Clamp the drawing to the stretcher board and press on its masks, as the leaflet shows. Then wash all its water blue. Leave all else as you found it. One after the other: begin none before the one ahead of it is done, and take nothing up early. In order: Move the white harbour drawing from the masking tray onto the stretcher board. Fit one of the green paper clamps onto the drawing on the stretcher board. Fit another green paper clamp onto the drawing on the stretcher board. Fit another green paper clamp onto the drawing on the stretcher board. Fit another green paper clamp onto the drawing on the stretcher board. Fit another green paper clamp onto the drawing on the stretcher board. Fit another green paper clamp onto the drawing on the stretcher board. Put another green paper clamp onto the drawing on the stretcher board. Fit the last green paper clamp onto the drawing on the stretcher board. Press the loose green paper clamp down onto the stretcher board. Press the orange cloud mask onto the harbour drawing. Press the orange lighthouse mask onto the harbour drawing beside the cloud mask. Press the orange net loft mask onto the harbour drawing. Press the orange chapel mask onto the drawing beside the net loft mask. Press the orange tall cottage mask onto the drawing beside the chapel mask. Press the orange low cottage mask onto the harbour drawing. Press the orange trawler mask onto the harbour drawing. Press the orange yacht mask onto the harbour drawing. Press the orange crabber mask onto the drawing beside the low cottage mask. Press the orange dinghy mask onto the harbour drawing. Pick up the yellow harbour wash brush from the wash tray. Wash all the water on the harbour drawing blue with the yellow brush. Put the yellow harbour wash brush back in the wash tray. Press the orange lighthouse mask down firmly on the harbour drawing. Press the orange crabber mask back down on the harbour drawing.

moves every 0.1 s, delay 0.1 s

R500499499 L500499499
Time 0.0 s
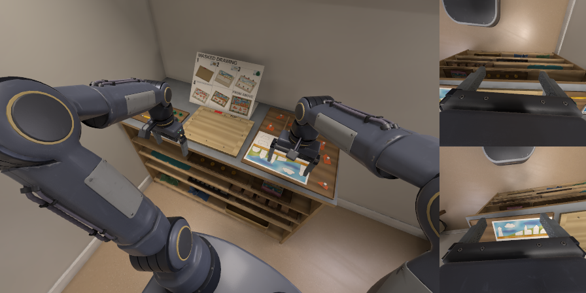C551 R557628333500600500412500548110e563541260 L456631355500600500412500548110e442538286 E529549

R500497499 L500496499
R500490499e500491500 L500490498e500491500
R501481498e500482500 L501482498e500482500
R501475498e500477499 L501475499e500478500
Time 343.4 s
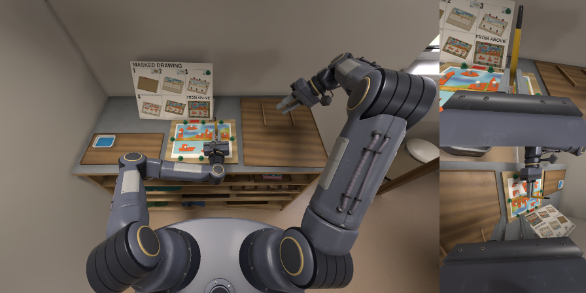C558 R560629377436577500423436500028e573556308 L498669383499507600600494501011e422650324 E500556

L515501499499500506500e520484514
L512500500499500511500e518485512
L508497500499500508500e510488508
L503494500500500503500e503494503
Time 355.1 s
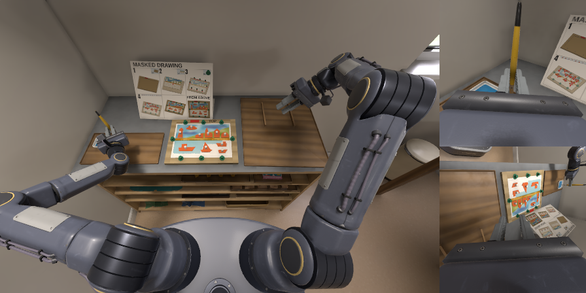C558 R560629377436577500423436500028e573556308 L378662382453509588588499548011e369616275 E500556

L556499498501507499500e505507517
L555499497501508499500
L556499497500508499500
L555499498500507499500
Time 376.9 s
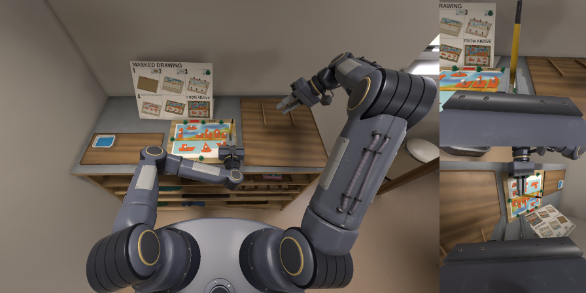C558 R560629377436576500424436500028e573556307 L512669378499506600600507501011e438647329 E500556

L502501498501500501500
L502502497
L501503497
L499503497
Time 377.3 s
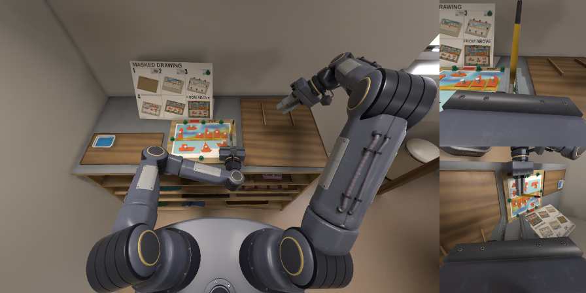C558 R560629377436576500424436500028e573556307 L513670377498505600600508501011e439647329 E500556

L498501498500500498500
L494501499499500493500
L491500499499500489500
L493497500500500492500
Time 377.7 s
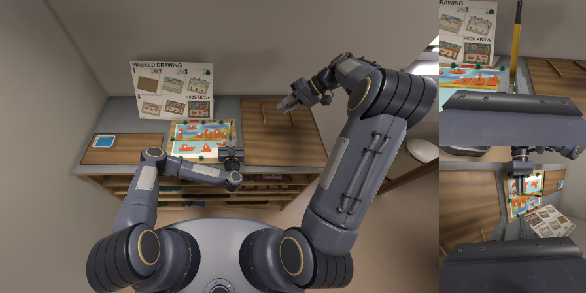C558 R560629377436576500424436500028e573556307 L512670377499505600600501501011e438649329 E500556

L496494502500500496500
L497494508500500498500
L496498512500500498500e497491503
L497502508e501488505
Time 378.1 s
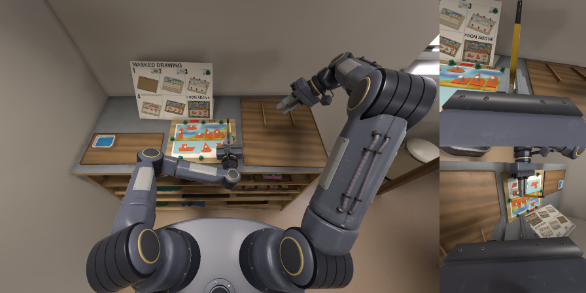C558 R560629377436576500424436500028e573556307 L510669379499505600600494501011e435649328 E500556

L499505501e503492504
L501504498e503499501
L502501498500500501500e504499501
L506501498499500506500
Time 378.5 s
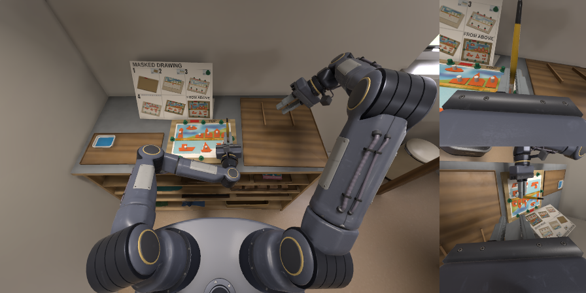C558 R560629377436577500424436500028e573556308 L510671381499505600600494501011e436646330 E500556

L508500499499500511500
L506497500499500509500
L502494502
L498494507500500501500
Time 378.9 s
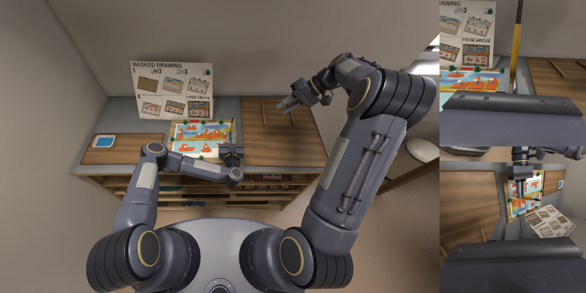C558 R560629377436576500424436500028e573556307 L513669381498506600600505501011e439643331 E500556

L497498509500500502500
L497502505
L498505500
L496504498
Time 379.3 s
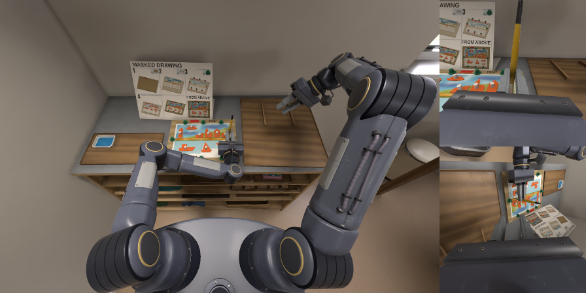C558 R560629377436576500424436500028e573556307 L512670384498506600600507501011e439642331 E500556

L493502499
L489501499
L486501499500500500500
L486501499500500494500
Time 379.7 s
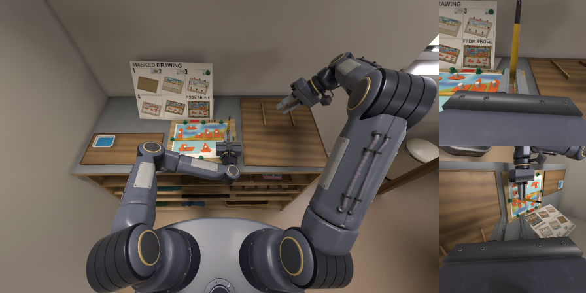C558 R560629377436576500424436500028e573556308 L509670383499505600600506501011e436643331 E500556

L488500499500500489500
L492495500500499492500
L497491499
L506491489500500502500
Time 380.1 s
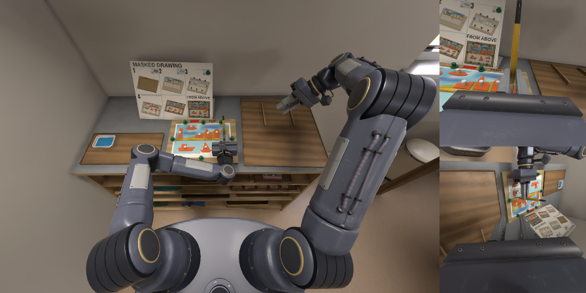C558 R560629377436576500424436500028e573556307 L505669384499505600600496501011e432644329 E500556

L513496477500500506500
L516499470500500508500
L515501472500500508500
L510505481500500505500
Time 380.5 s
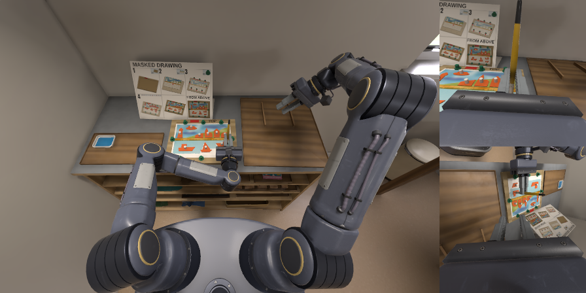C558 R560629377436576500424436500028e573556307 L511668374499505600600504501011e436644330 E500556

L503508491
L496506497
L492503499
L488501499
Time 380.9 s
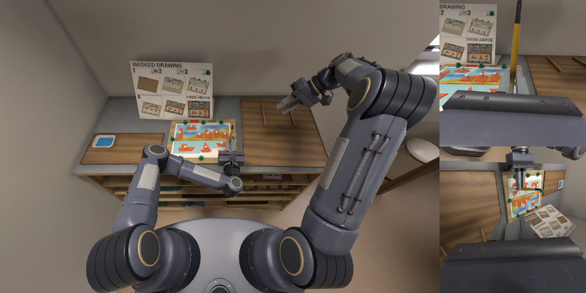C558 R560629377436576500424436500028e573556308 L512671371499505600600507501011e440646330 E500556

L485501499
L483501500
L483501500
L483501500
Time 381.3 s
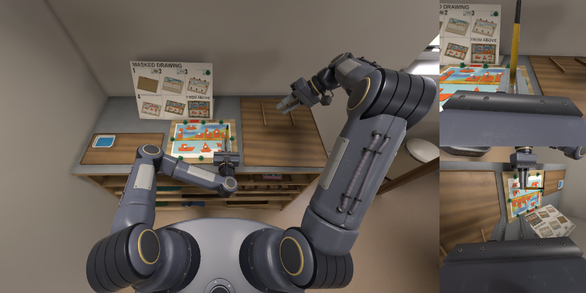C558 R560629377436576500424436500028e573556308 L506671371499504600600506500011e435645330 E500556

L483501499
L483501499
L483501499
L484501499
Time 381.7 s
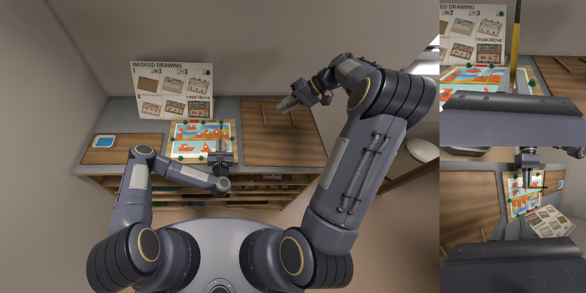C558 R560629377436576500424436500028e573556308 L500671371499505600600506501011e429644329 E500556

L483501500
L483501500e483500494
L483501499499499500500
L485501499499499494500
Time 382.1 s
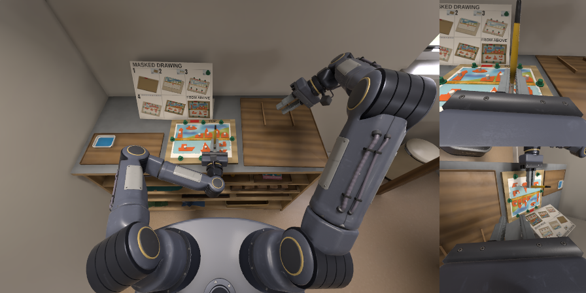C558 R560629377436576500424436500028e573556308 L494671371499505600600506501011e423643327 E500556

L487500500499500489500
L491495501500500492500
L497491500500500497500
L503492494500500498500
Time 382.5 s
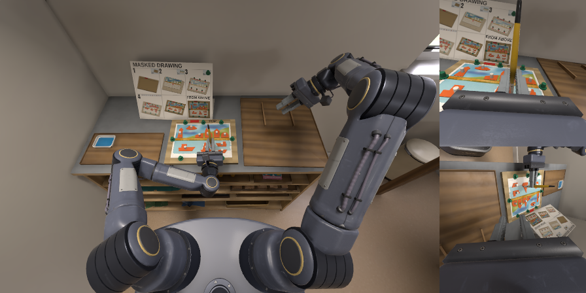C558 R560629377436577500423436500028e573556308 L490669371499505600600496501010e416644324 E500556

L505497488500500498500
L503504489
L501508494501500499500
L503507498
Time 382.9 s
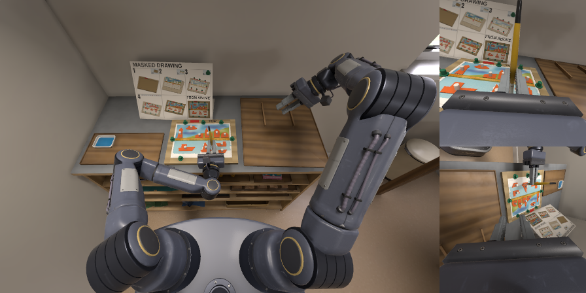C558 R560629377436577500423436500028e573556308 L491670368500505600600493501010e418646324 E500556

L506502499
L509501499499500500500
L511501499499500501500
L512501499499500506500
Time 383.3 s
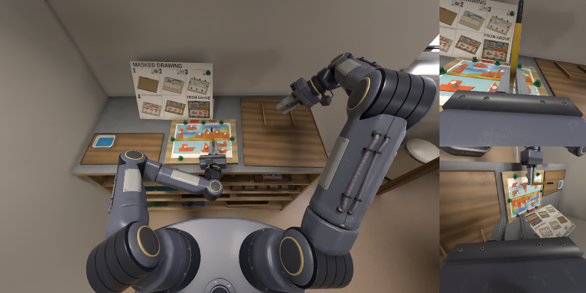C558 R560629377436577500423436500028e573556308 L494671368499505600600495501011e422648325 E500556

L511500499499500510500
L507495501499501508500
L503490502
L499491501
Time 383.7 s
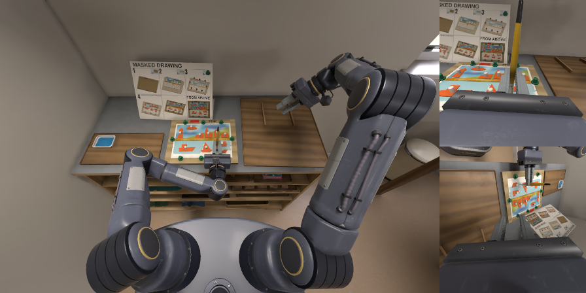C558 R560629377436576500424436500028e573556308 L497669368499506600600505501010e425645327 E500556

hold
hold
L500499499
hold
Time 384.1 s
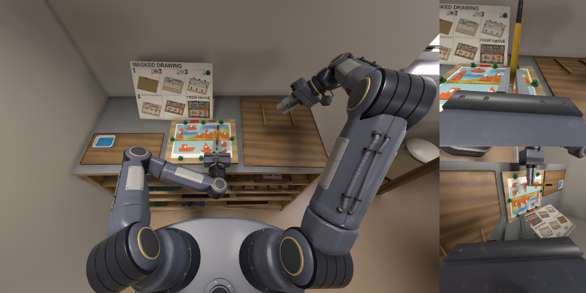C558 R560629377436576500424436500028e573556308 L497668368499506600600505501010e424645327 E500556

hold
L496488498501499500500
L489479498501498500500
L472484501500495500500e480487498
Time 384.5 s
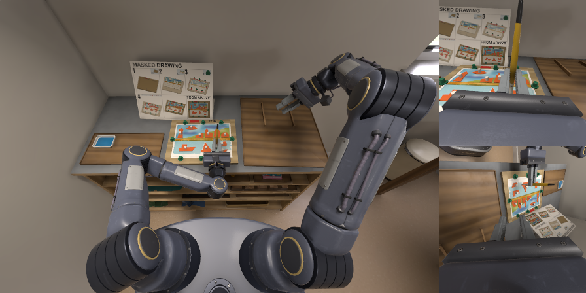C558 R560629377436576500424436500028e573556307 L496665368498505600600505501010e424644327 E500556

L457494504500493500500
L447498506501492500500
L445499506501492499500
L445499506500491499500
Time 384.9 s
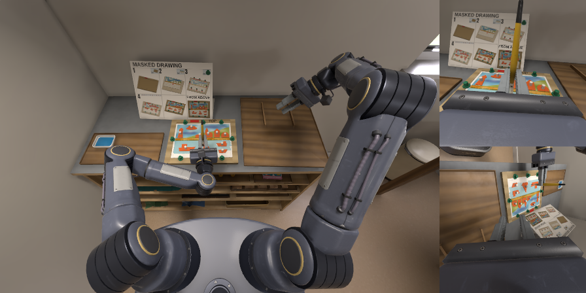C558 R560629377436576500424436500028e573556307 L478662370489505599599505511010e413639324 E500556

L446499506500491499500
L447499506500491499500
L446500506501491499500e468485478
L446499506501492500500
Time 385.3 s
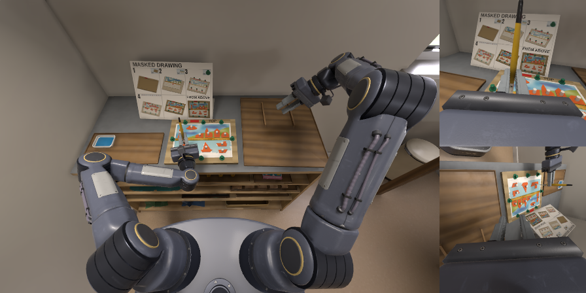C558 R560629377436576500424436500028e573556307 L455662373476505597597503524010e397635315 E500556

L446499506500492500500
L445500505500491499500
L446499505500491499500
L447499505500492500500
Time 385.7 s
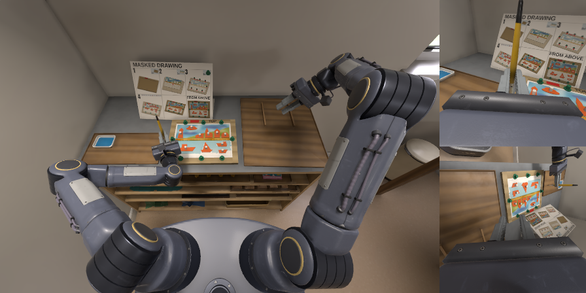C558 R560629377436577500423436500028e573556308 L429662376463505593593502537010e383628302 E500556

L447499506500492500500
L447499506501491499500
L447499505501491499500
L447499505500492499500
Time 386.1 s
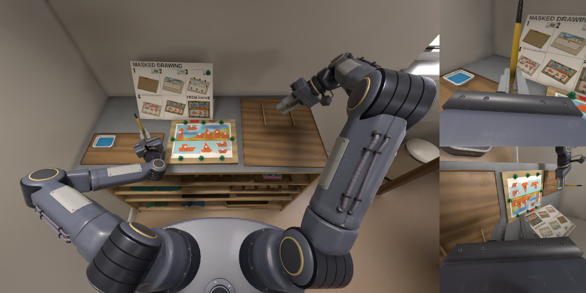C558 R560629377436577500423436500028e573556308 L409662379453505588588501547010e377624294 E500556

L448499505500492500500
L452499504500492500500e494490489
L461499503500494499500
L477498502500496499500
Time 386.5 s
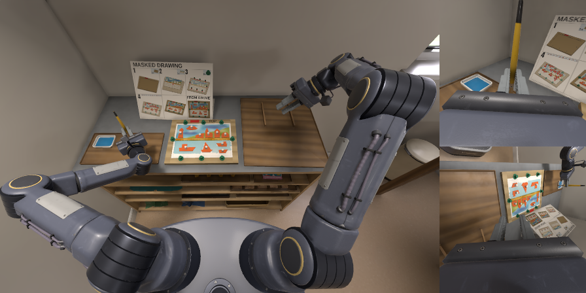C558 R560629377436577500423436500028e573556308 L386662382443505582582500557010e373618286 E500556

L493498500
hold
hold
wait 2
L502500499
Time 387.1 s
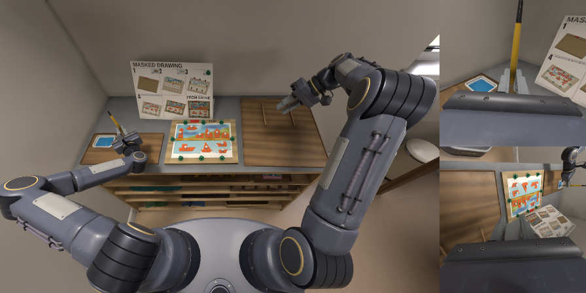C558 R560629377436577500423436500028e573556308 L384662382441505581581500559010e373618286 E500556

hold
hold
hold
L488499500
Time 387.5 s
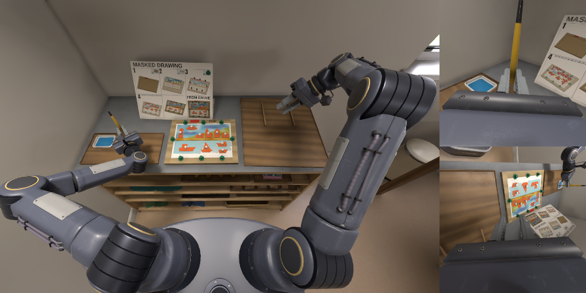C558 R560629377436577500423436500028e573556308 L384662382441506581581500559010e373618286 E500556

L474500500
L464502500
L460503500
L458502500
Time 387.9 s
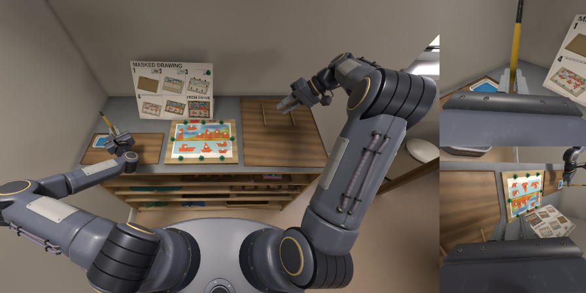C558 R560629377436577500423436500028e573556308 L373663383441505581581500559010e371617282 E500556

L457502500
L459504500
L463507500
L478514500
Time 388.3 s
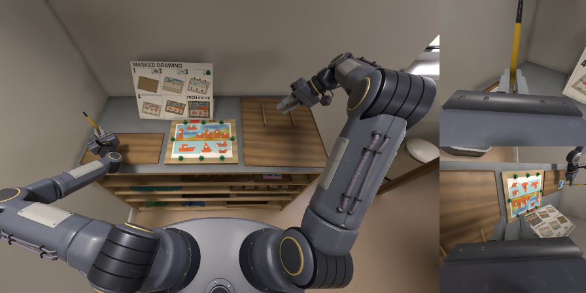C558 R560629377436577500423436500028e574556308 L355665383441505581581500559010e369615276 E500556

L491520499
L499518498
L502512498
L508505503
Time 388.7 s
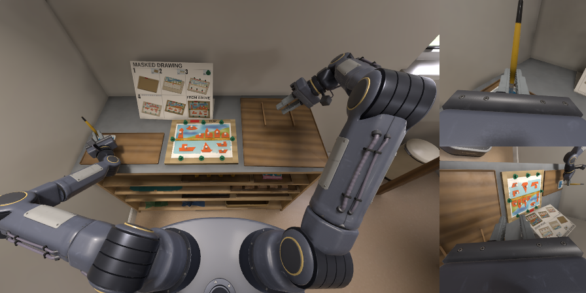C558 R560629377436577500423436500028e574556308 L351673383441505581581500559010e369621276 E500556

L513501507
L512500506
L505500502
L495500495500501500500
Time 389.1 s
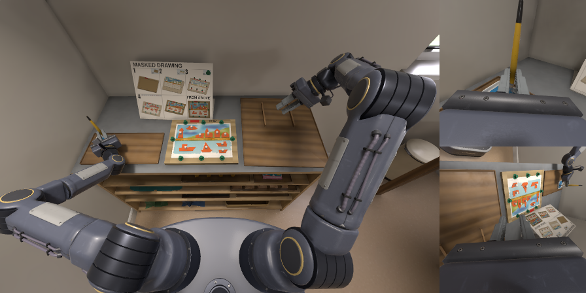C558 R560629377436577500423436500028e573556308 L354673385441505581581500559010e370623278 E500556

L488500490
L483500486
L483500487
L489500491
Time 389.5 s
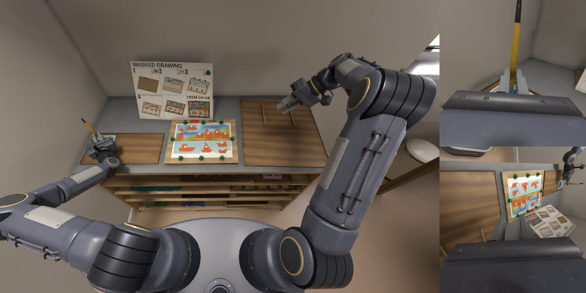C558 R560629377436577500423436500028e573556308 L349673382442505581581500558011e369622275 E500556

L497500497
L506500503
L514500509
L518500512
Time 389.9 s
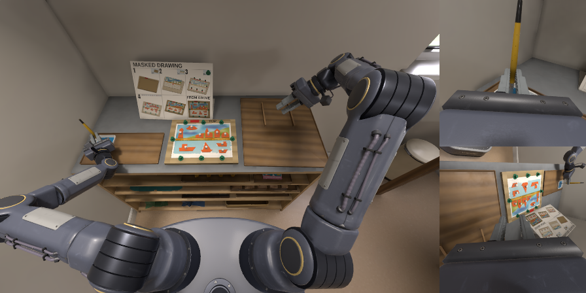C558 R560629377436577500423436500028e573556308 L349673382442505581581501558010e369621274 E500556

L518500511
L512500507
L505500502
L495500495
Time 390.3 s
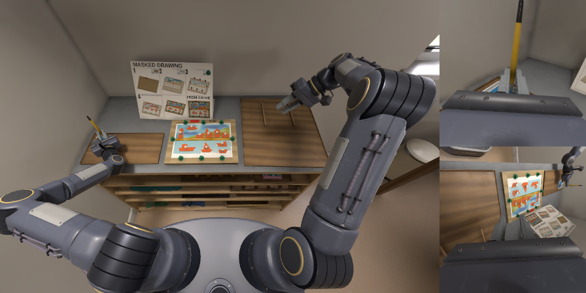C558 R560629377436577500423436500028e573556308 L354674385442505581581501558010e370623278 E500556

L488500489
L483500486e496493489
Re497501502 L484500487e497493492
L489500492
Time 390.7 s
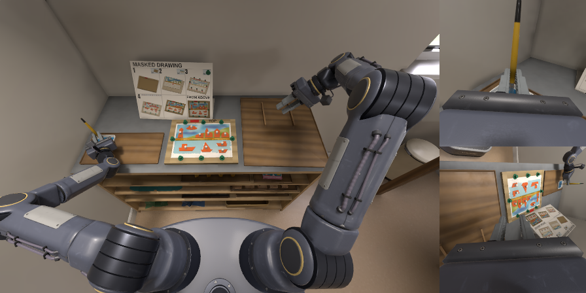C558 R560628377436577500423436500028e573556308 L349673382442505581581500558010e369621275 E500556

L496500497
L506500504
L513500508
L519500512
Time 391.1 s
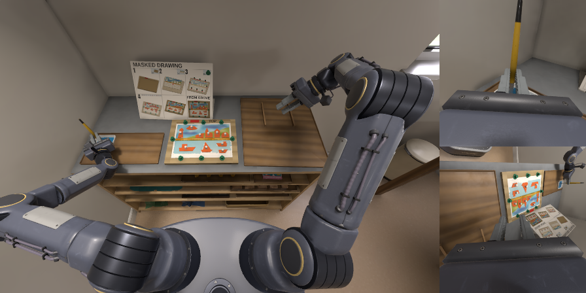C558 R560629377436577500423436500028e573556308 L349674382442505581581501558010e369621276 E500556

L518500511
L512500507
L504500502
L495500495
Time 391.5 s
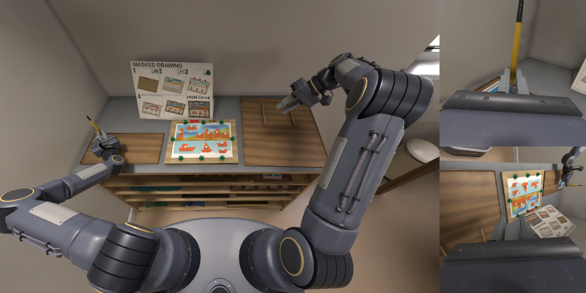C558 R560629377436577500423436500028e573556308 L354674385442505581581501558010e370622279 E500556

L488500490
L483500486
L484500487
L489500491
